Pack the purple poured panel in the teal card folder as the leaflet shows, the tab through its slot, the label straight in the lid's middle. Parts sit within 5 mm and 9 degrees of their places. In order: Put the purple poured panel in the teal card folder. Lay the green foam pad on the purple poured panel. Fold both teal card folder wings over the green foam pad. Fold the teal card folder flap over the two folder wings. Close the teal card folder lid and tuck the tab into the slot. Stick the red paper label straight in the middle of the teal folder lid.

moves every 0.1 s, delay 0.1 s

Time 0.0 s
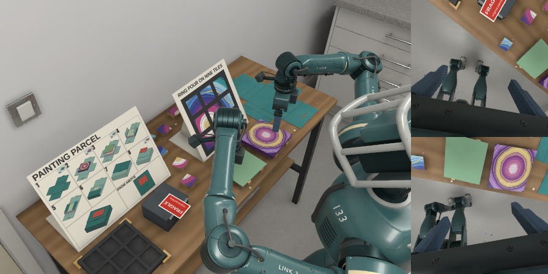C546 R561717486500600501528499596110e631681509 L513709413500600499528501596110e510673342

hold
R500497500 L500497500
R500490500e500490500 L500490500e500491500
R500482500e500482500 L500482500e500482500
R500478500e500478500 L500479500e500478500
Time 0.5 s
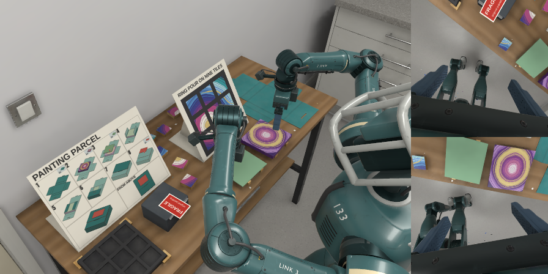C546 R561714486500600501528499596110e631679509 L513706414500600499528501596110e510672342

R500480500e500480500 L500480500e500480500
R500485500e500484500 L500485500e499484500
Le499493499
L500499500
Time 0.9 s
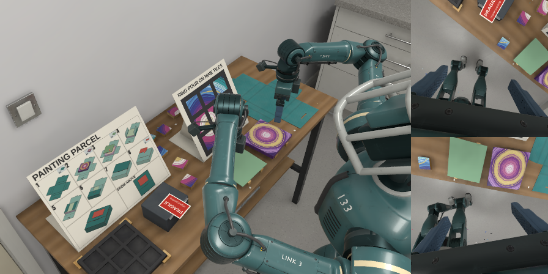C546 R561706486500600501528499596110e631671509 L513698414500600499528501596110e510663342

hold
hold
hold
hold
L501500501
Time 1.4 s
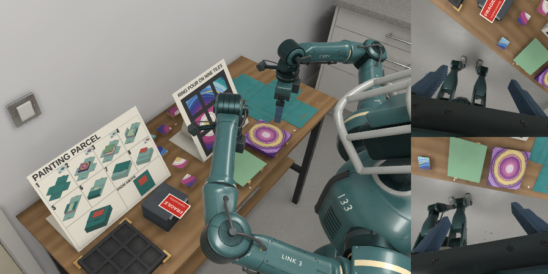C546 R561707486500600501528499596110e631671509 L513699413500600499528501596110e510663342

L503501502501500498500
L506502504503501496500e500499498
L510503507505501494500e500498496
L514502510506500492500e499500497
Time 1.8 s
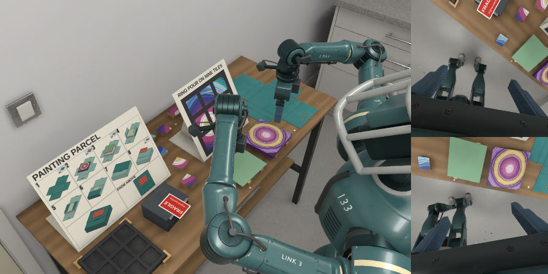C546 R561707486500600501528499596110e631671509 L515699415504600502529496596110e510663341

L517502512507500490500e499501497
L520502514509500488500e499500495
L523499515510499485500e499500494
L526496517511498483500e498502494
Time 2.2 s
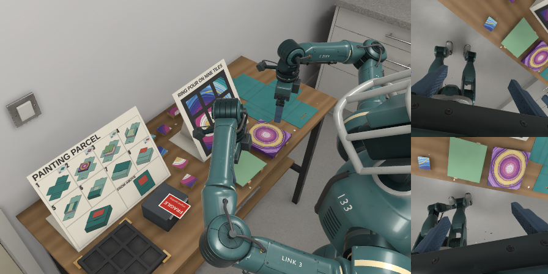C546 R561707486500600501528499596110e631671509 L523700421520597515526480594110e510663340

L528493519513497482500e498502494
L528490521514495480500e498502493
L527485522514493477500e498502492
L525479523514491475500e498502492
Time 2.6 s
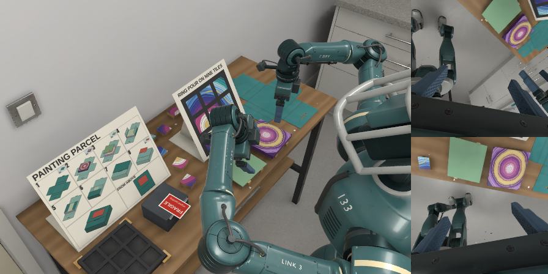C546 R561707486500600501528499596110e631671509 L535697429544583535511457589110e509663337

L519474525514488474500e498502492
L513471526513485473500e498503491
L504469525512482472500e498502490
L494468525511479471500e498503489
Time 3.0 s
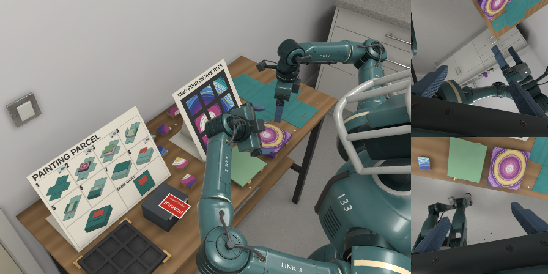C546 R561707486500600501528499596110e631671509 L542685441561552560474442577110e508664334

L483469525510476470500e498503489
L471474523507473470500e498504489
L459480520505471471500e498504489
L449490515502469471500e498504489
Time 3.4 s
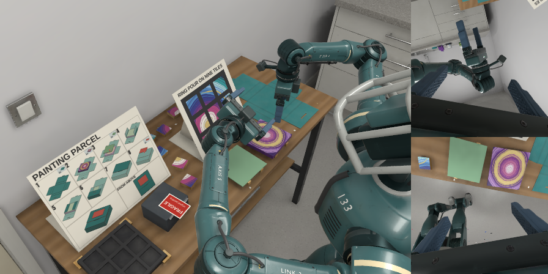C546 R561707486500600501528499596110e631671509 L532673451547517586425456550110e507665329

L442501510499467471500e499503489
L437514502496466471500e499503489
L434527494492465472500
L436539484489465473500
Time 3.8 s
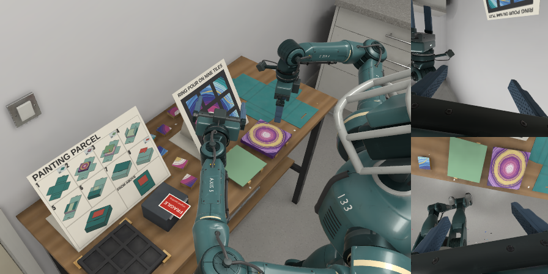C546 R561707486500600501528499596110e631671509 L506676453504509600400496504110e507666325

L441549475486466474500e500502489
L449558465483467475500e500503490
L459565456480468475500e500503490
L468565446480468473500e501500488
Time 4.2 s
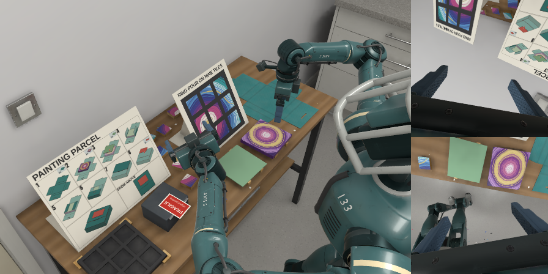C546 R561707486500600501528499596110e631671509 L482699440463536585417528452110e507667320

L474558437483466470500
L479546432487464468500
L485537432491463469500e505492479
L492531434493464471500e506490481
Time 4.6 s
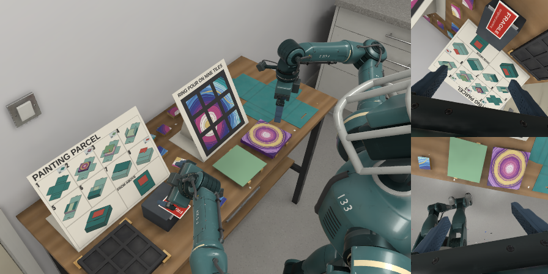C546 R561707486500600501528499596110e631671509 L472722411453573550470540413110e508668312

L500525438493466473500e506492482
L507520443493468475500e505496484
L511515450493471478500e505496486
L514512456494474480500e505496488
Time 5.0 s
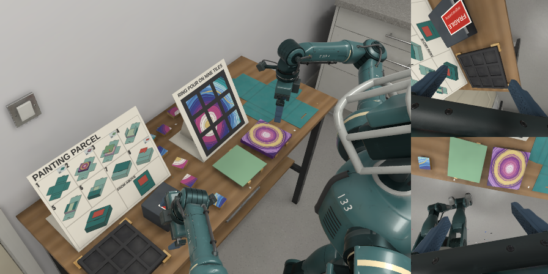C546 R561707486500600501528499596110e631671509 L474733385468592521531531410110e510665304

L516508462494476482500e505496488
L516505467495480485500e505496490
L515503474496483487500e504497491
L513502479496486489500e503499493
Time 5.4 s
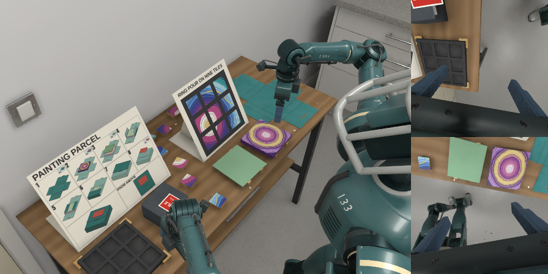C546 R561707486500600501528499596110e631671509 L482736369488599506565512425110e513663298

L510501484497490491500e502499496
L508500489497493494500
L505500494498495496500
hold
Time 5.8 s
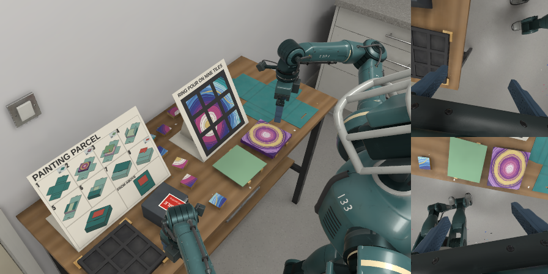C546 R561707486500600501528499596110e631671509 L486736362499600500576501435110e514663295

L500500500
L500500500
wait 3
R499501497498501501500
R497503492495503501500
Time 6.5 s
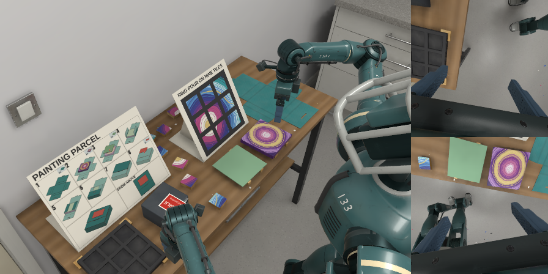C546 R561707486500600501529500596110e631671509 L486737362500600500576500435110e514663295

R496504487492504502500
R495505481489506503500
R494505476485508503500
R493504471482510502500e504508501
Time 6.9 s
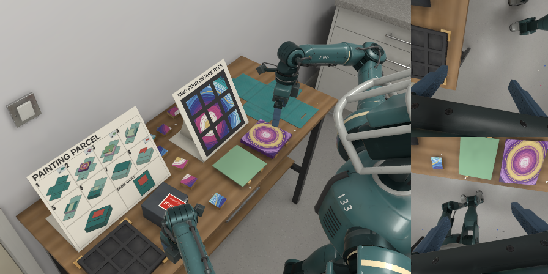C546 R559709479496599487536514592110e631673509 L486737362500600500576500435110e514663295

R491502467479512502500e502508500
R489498462475514502500e504514501
R488493459471516500500
R487487457468518498500
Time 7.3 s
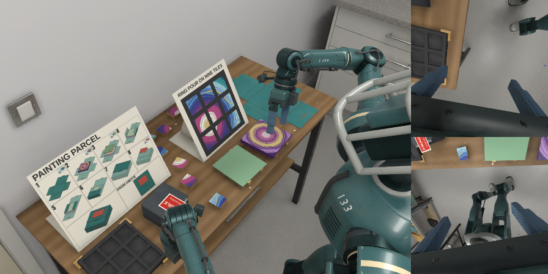C546 R555709463488589456551544574110e632677509 L486736362500600500576500435110e514663295

R485480456465519495500
R483473458461520491500
R481466462458521487500e498523500 Le500500500
R479460468455522483500e497529500
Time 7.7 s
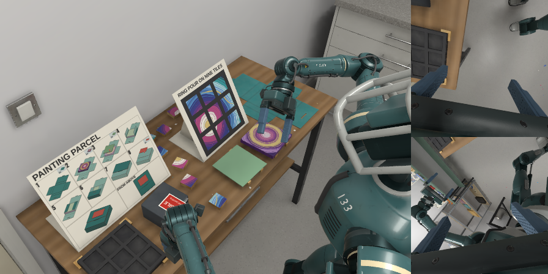C546 R549700445477556421573564524110e632683510 L486736362500600500576500435110e514663295

R476455475452521478500e496528500
R473456485450519473500e493526499
R470458494448516469500e490527498
R466464503446513464500e489526498
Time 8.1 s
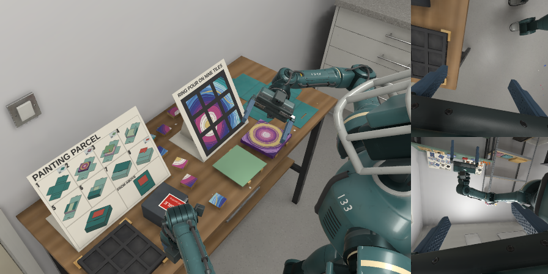C546 R538681435460504408589527462110e630694510 L486736362500600500576500435110e514663295

R462473511445511460500e487525497
R459485514445507456500e484525497
R458499513446504454500e481525496
R457513508448501451500
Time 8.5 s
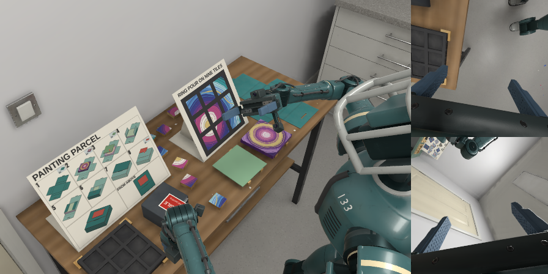C546 R522671440437468429571439465110e624705509 L486737362500600500576500435110e514663295

R458526498450498449500
R462535485455496450500
R469538473463494452500
R477537465472493456500
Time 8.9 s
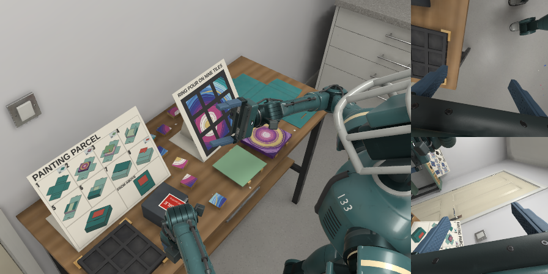C546 R504683437418480447506404527110e612713506 L486736362500600500576500435110e514663295

R486535461479493460500
R494534458485493462500e462493494
R501535458491494464500e463485495
R508536460496495465500e464481495
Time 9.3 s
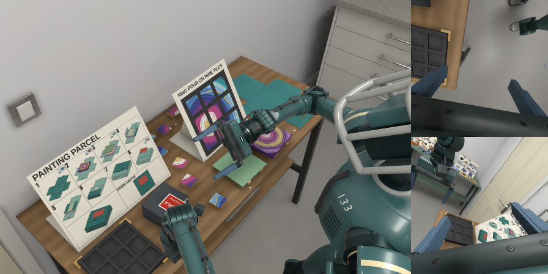C546 R499698419421513440449430550110e595713504 L486736362500600500576500435110e514663295

R514536464500496465500e465479493
R519536470503497466500e467475492
R523536477507498468500e471473493
R526534485510500470500e473473491
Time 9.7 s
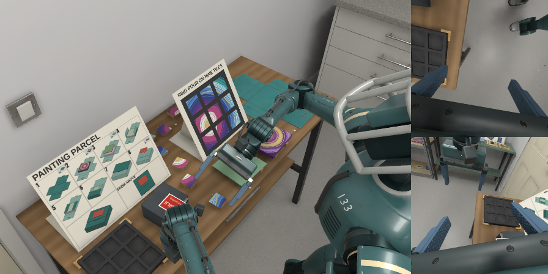C546 R506715405441550437419465547110e580704501 L486737362500600500576500435110e514663295

R527531493512502472500e477471492
R528529500514504474500e478471489
R527525506516505477500e482472491
R525521512516505480500e484472490
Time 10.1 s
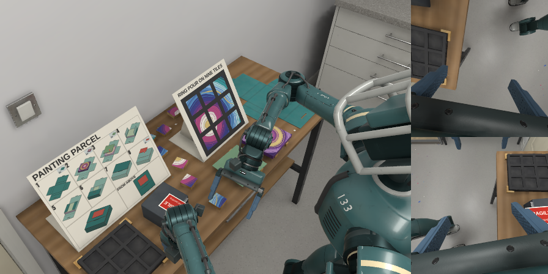C546 R518728402466581451412491547110e570692497 L486737362500600500576500435110e514663295

R523516516516506482500e488472490 Le500500500
R521513518516507484500e489476490
R519509519516506487500e491477490
R517506519514506489500e494477491
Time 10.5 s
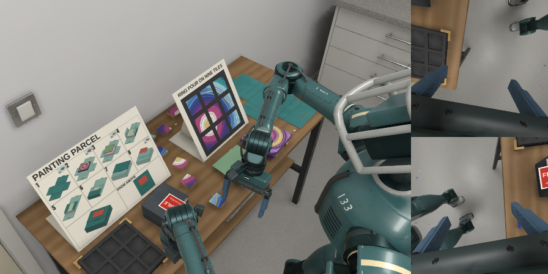C546 R527735409485596475416501555110e564680493 L486736362500600500576500435110e514663295

R514504517513506491500e495481493
R511502515511505493500e496485494
R509501513509504494500e497488494
R507500511507504495500e498490495
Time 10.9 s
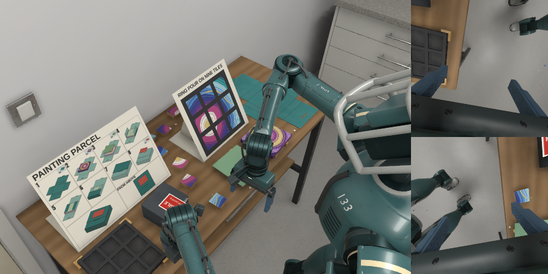C546 R533736417496600494422501562110e562672490 L486736362500600500576500435110e514663295

R505500507505503497500
R502500504
hold
R500500500
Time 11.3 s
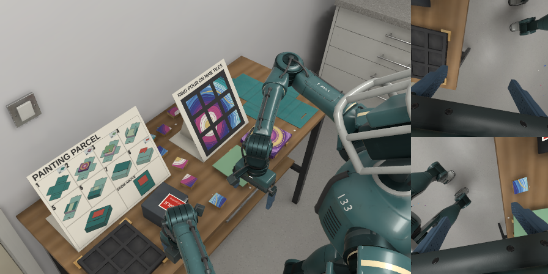C546 R535736419500600500424500565110e562669488 L486736362500600500576500435110e514663295

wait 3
B500498500
B500496500
B499494500
B499491500
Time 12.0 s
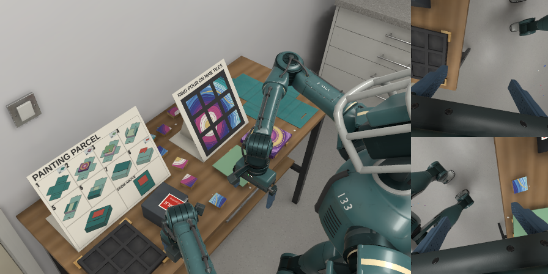C546 R535736420500600500424500565110e562669489 L487737363500600500576500435110e514663296

B499489501
B499486501
B498484501
B498482501
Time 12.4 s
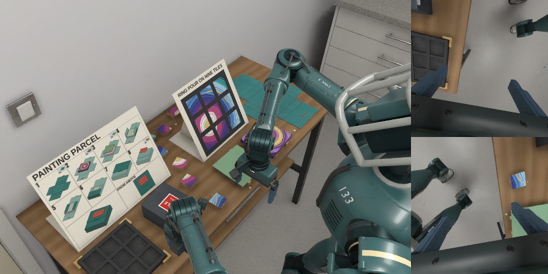C546 R537737425500600500424500564110e564669494 L489737368500600500576500436110e516663300

B498480501
B498478501
B498476501
B498474501
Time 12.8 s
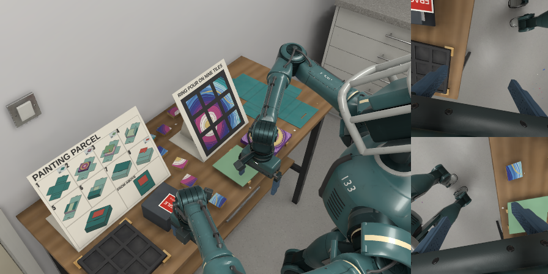C546 R540737433500600500423500564110e567669501 L492737376500600500577500436110e520663308

B498472501
B497470501
B497468501
B497467501
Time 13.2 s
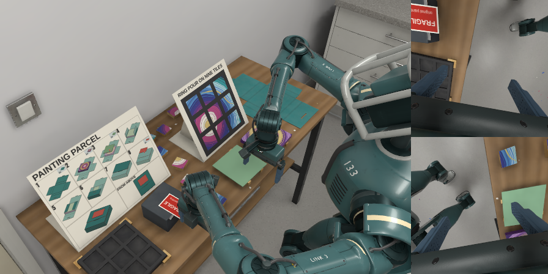C546 R545737445500600500423500564110e571669513 L497737387500600500577500436110e524663319

B497466502
B497465502
B496464502
B496463501
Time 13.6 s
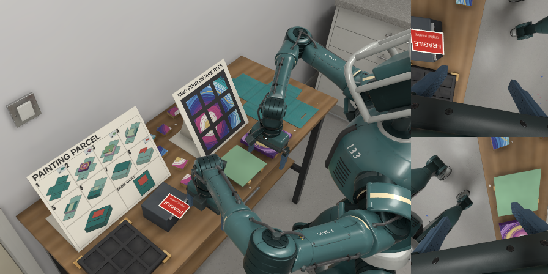C546 R550736459500600500423500564110e575669527 L502737401500600500577500436110e530663333

B497462501
B497461502
B496461502
B496460502
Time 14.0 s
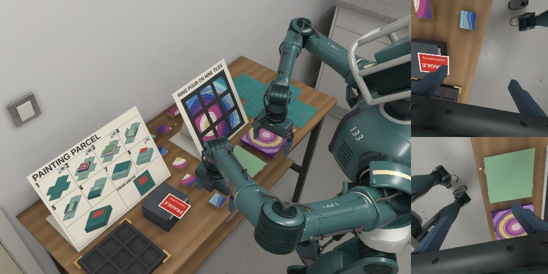C546 R556737474500600500423500563110e581669542 L509737416500600500578500437110e536663348

B496460502
B496460502
B497460501
B497461501
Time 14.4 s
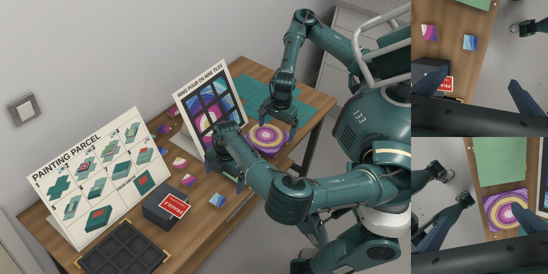C546 R562737490500600500422500563110e587669558 L515737432500600500578500437110e543663364

B496461502
B496461502
B497462502
B497463501
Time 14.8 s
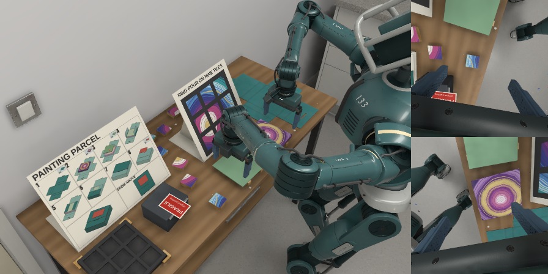C546 R568736506500600500422500562110e592669574 L521736448500600500578500438110e550663380

B497464501
B496465502
B497466502
B497468501
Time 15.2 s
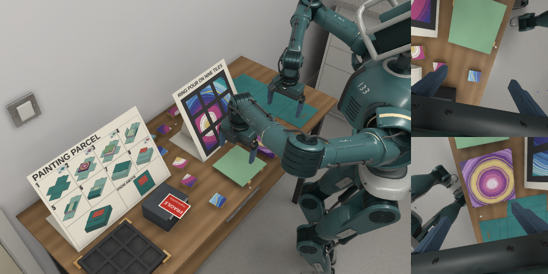C546 R573736521500600500422500562110e597669589 L527736462500600500579500438110e556663394

B497469501
B497471501
B498473501
B498474501
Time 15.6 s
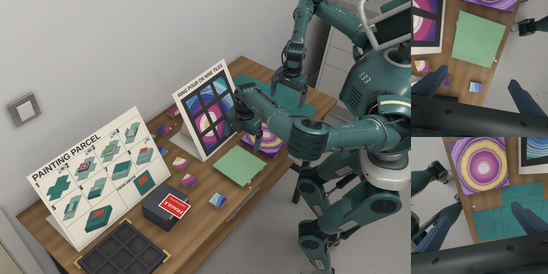C546 R578736533500600500421500562110e601669602 L531736474500600500579500438110e561663407

B498476501
B498478501
B498480501
B498483501
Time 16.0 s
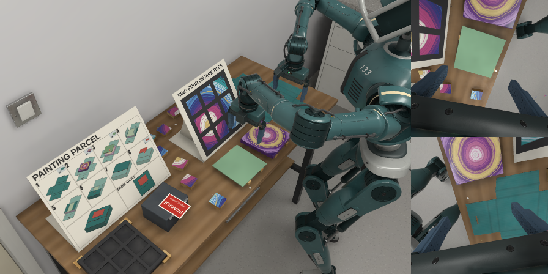C546 R581736543500600500421500562110e605669612 L535736483500600500579500439110e564663417

B498485501
B499487501
B499489500
B499492500
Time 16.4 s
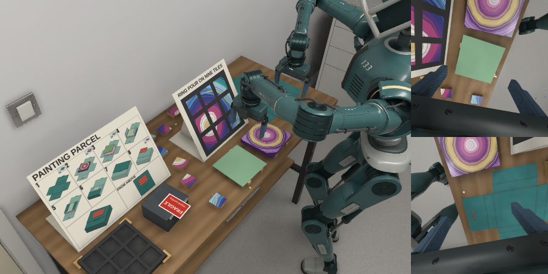C546 R583736548500600500421500561110e607669618 L537736489500600500579500439110e567663423

B499494500
hold
hold
hold
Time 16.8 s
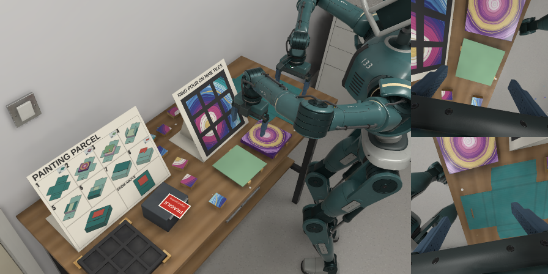C546 R584736550500600499421500561110e608669621 L538736491500600500579500439110e568663425

R494514492498500502500 L507515505502500498500
R488528485496500503500 L514530510504499497500
R485534482495500503500 L516536511505499496500
R485534481495499504500 L515535511505499496500e495516502
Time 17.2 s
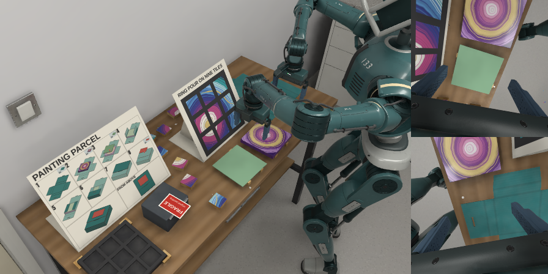C546 R580744546497600496421500561110e605673619 L542745494503600504579500439110e567666426

R486533481495499504500 L516535512505499496500e494516506
R487531483495500504500 L515533511505499497500e495517504
R492519490 L509520506
R498506497 L503506502501500499500
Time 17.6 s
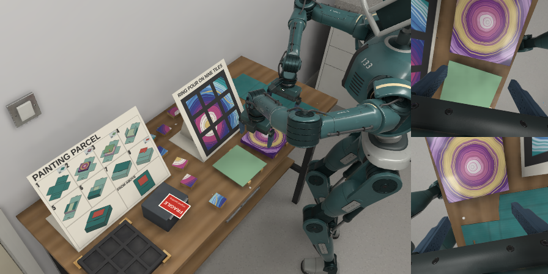C546 R575758538492599489421501561110e600683614 L548760498508599510580500440110e564674427

hold
hold
R499516500 L500517501
R500533499 L500534502501500500500
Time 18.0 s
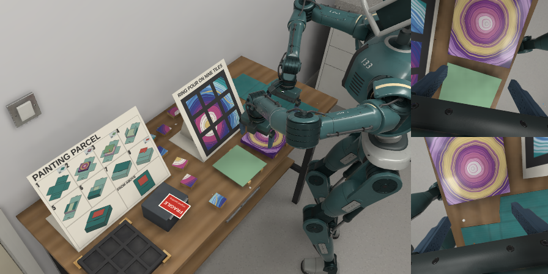C546 R574759538492599489421500561110e600684613 L548760499508599511580500440110e564675428

R500540499e496520493 L501541502
R499535499500500501500 L500536502
R499521498 L502522503
R498507497 L503507504e498501506
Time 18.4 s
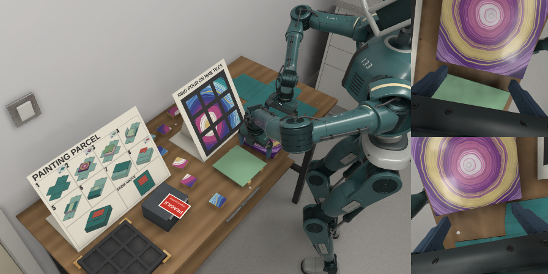C546 R574775538492599489420500561110e598692611 L549777499509599511580500440110e562683431

R497500496 L503500505
R497499495 L503499504
R497497496 L503498504
R497494496 L504495504
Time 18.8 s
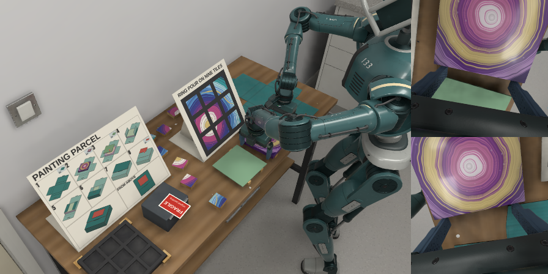C546 R574776537492599490420500560110e597693609 L549777500508599511580500440110e561683433

R497489496 L504490504
R497485496 L504486504
R497483496 L504484504
R497484496 L504485504
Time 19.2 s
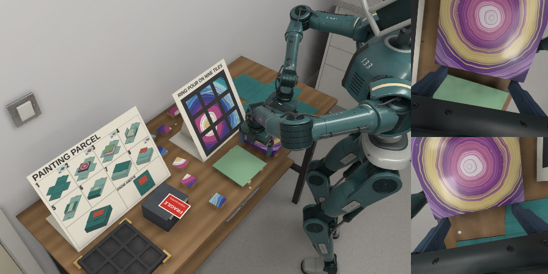C546 R574772537492599490420500560110e597691610 L549773500508599510580500440110e562681432

R497489496 L504490504
hold
hold
hold
R502499514 L509501523
